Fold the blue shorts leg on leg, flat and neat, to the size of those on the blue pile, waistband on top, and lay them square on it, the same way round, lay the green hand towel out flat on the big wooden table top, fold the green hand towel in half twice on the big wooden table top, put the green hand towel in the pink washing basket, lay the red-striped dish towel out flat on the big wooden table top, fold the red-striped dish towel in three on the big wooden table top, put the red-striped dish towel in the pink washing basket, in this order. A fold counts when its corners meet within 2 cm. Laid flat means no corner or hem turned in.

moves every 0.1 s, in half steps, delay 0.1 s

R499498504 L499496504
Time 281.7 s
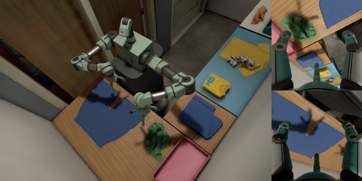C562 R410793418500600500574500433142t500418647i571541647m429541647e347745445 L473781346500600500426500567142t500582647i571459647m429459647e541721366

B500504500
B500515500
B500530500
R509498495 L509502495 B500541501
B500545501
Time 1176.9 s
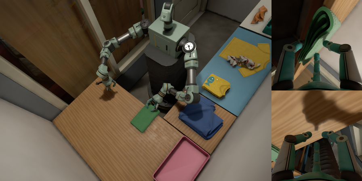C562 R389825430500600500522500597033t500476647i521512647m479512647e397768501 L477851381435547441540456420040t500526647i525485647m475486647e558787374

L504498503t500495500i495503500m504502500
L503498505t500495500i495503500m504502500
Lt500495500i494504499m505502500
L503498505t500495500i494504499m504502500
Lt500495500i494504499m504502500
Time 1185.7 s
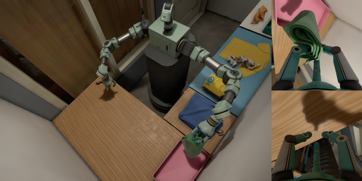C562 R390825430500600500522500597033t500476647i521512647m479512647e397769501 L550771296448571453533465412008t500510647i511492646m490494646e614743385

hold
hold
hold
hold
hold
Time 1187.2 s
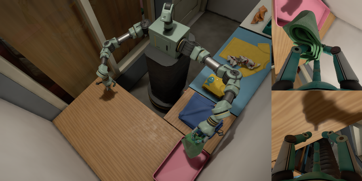C562 R390825430500600500522500597033t500476647i521512647m479512647e397769501 L550771296448571453533465412008t500510647i511492646m490494646e614743385

hold
hold
hold
hold
hold
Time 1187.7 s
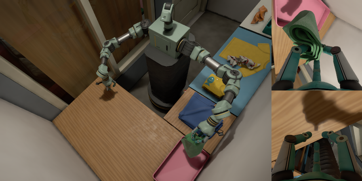C562 R390825430500600500522500597033t500476647i521512647m479512647e397769501 L550771296448571453533465412008t500510647i511492646m490494646e614743385

hold
hold
hold
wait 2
B501500500
B507500500
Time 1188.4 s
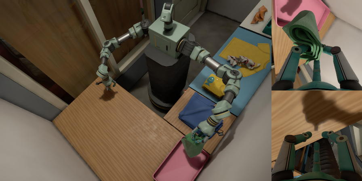C562 R390825430500600500522500597033t500476647i521512647m479512647e397769501 L550771296448571453533465412008t500509647i511492646m489494646e614743385

B517500500
B528500500
B538500500
B545500500
B550500500
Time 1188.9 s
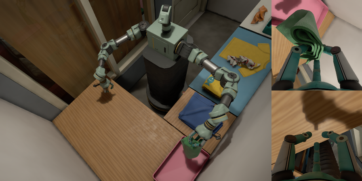C562 R381825421500600500522500597033t500476647i521512647m479512647e387769489 L542771287448571453533465412008t500509647i511492646m489494646e603743374

B550500500
B549500500
B544500499
B537500499
B528500500
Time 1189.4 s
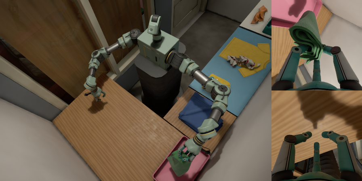C562 R364825403500600500522500597033t500476647i521512647m479512647e371769473 L525772268448572453533466412008t500509647i511492646m489494646e588743357

B518500500
hold
hold
hold
hold
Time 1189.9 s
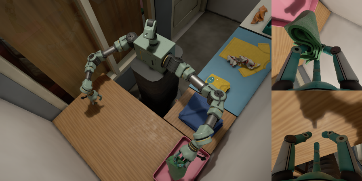C562 R360825398500600500522500597033t500476647i521512647m479512647e368768470 L521771264448571453533465412008t500509647i511492646m489494646e586743353

hold
hold
hold
hold
hold
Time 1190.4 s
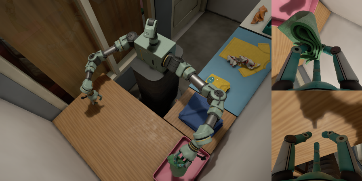C562 R360825398500600500522500597033t500476647i521512647m479512647e368769469 L520772264448572453533466412008t500509647i511492646m489494646e585743353

R501496504 L501494506
hold
hold
L494498499500498500500
L490496496500494500500
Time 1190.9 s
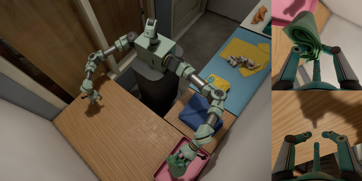C562 R360825398500600500522500597033t500476647i521512647m479512647e368769469 L521771264448571453533465412008t500509647i511492646m490494646e585743353

L484498489498488500500
L478498484498484502500
L471504481496480501500
L467506478496476501500
L467510476496474501500
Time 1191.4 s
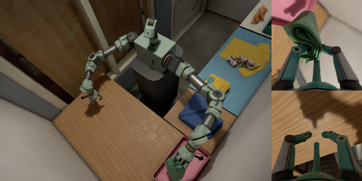C562 R360825398500600500522500597033t500476647i521512647m479512647e368769469 L516772260453570447542465416008t500510647i512492646m490494646e581741351

L469510477495474503500
L471514479497474504500
L471516481498474502500
L473522481498474502500
L473528481496474501500
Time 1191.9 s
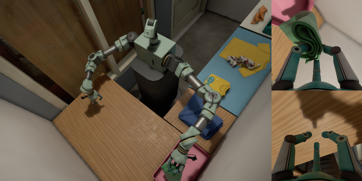C562 R360825398500600500522500597033t500476647i521512647m479512647e368769469 L510776254464569437558464427008t500510647i512493646m490494646e574739347

L476540484496474501500
L476548486496476501500
L480552488498478500500e453518476
L484552489498480500500e459526479
L487542492498484500500
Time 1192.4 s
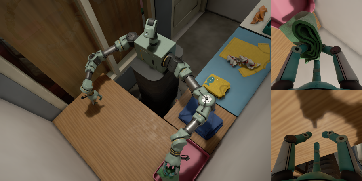C562 R360825398500600500522500597033t500476647i521512647m479512647e368769469 L505786250475567430570463439008t500510647i512493646m490494646e566741344

L490532496498486502500
L494516499
L497506504
hold
hold
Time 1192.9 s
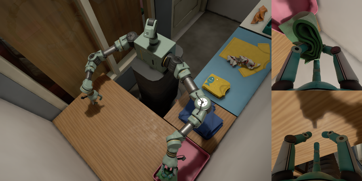C562 R360825398500600500522500597033t500476647i521512647m479512647e368769469 L504792248480566428575463445008t500510647i512493646m490494646e564743342

hold
hold
hold
hold
hold
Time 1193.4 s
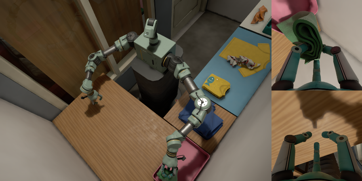C562 R360825398500600500522500597033t500476647i521512647m479512647e368769469 L504792248480567428575463445008t500510647i512493646m490494646e564743342

hold
hold
hold
hold
hold
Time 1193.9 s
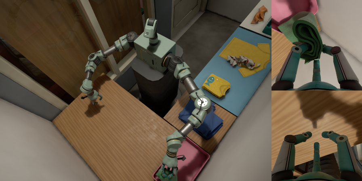C562 R360825398500600500522500597033t500476647i521512647m479512647e368769469 L504792248480566428575463445008t500510647i512493646m490494646e564743342

hold
hold
hold
hold
hold
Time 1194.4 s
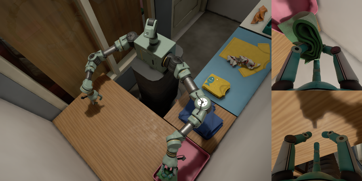C562 R360825398500600500522500597033t500476647i521512647m479512647e368769469 L504792248480566428575463445008t500510647i512493646m490494646e564743342

L501500504
L501506504
L505514505
L505520505500502500500
L509524508
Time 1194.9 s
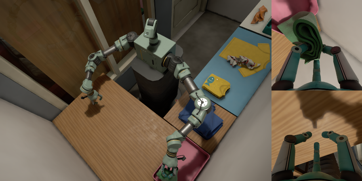C562 R360825398500600500522500597033t500476647i521512647m479512647e368769469 L504794248480567428575463445008t500510647i512493646m490494646e564744342

L511524510500504498500
L514520514500504498500
L517518519500506500500
L521514522500508500500
L524512524500510500500
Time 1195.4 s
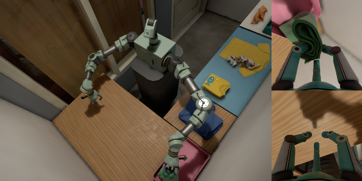C562 R360825398500600500522500597033t500476647i521512647m479512647e368769469 L507800250478567429573463442008t500510647i512493646m490494646e568746344

L526512525500510500500
L526512527502510500500
L524512524502510500500
L524512524502512500500
L523512522500512500500
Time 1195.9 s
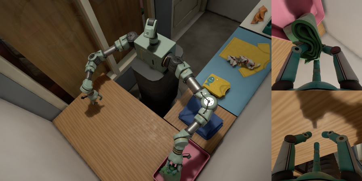C562 R360825398500600500522500597033t500476647i521512647m479512647e368769469 L512803255473568432568463437008t500510647i512493646m490494646e576749347

L525514522500512500500
L523514522500512500500
L525514522502512498500
L523516522502512498500
L523516522502512498500
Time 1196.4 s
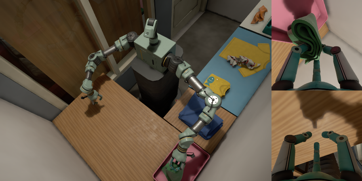C562 R360825398500600500522500597033t500476647i521512647m479512647e368769469 L517807259467568435562463430008t500510647i512493646m490494646e582751351

L521518522502510498500
L521516522502510498500
L521518522502512498500
L523518520502512498500
L521518520504512499500
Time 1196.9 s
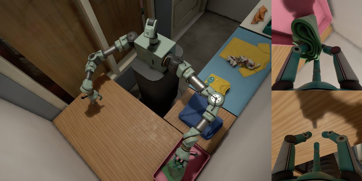C562 R360825398500600500522500597033t500476647i521512647m479512647e368769469 L522812263462570439555464425007t500510647i512492646m490494646e587754354

L521518520504510499500
L517518517502510498500
L515516517502510498500
L512512514
L508508512502506498500
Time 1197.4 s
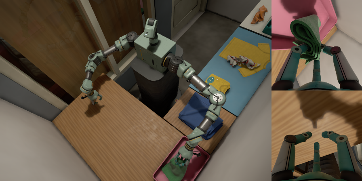C562 R360825398500600500522500597033t500476647i521512647m479512647e368769469 L526817267459572444549465420007t500510647i512492646m490494646e590755356

hold
hold
hold
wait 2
L503498507
L505502507500502500500
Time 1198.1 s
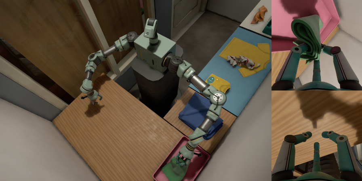C562 R360825398500600500522500597033t500476647i521512647m479512647e368769469 L527818267458572445547466419007t500510647i512492646m490494646e590755356

L510510512500504500500
L514514513500506498500
L517520517502508498500
L519522517503508496500
L519524517503510496500
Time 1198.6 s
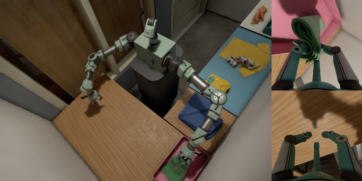C562 R360825398500600500522500597033t500476647i521512647m479512647e368769469 L529822269457573447543466417007t500509647i512492646m490494646e592756357

L517524517503510496500
L517524517505510497500
L517524519505510497500
L517524517505510497500
L517526517505510495500
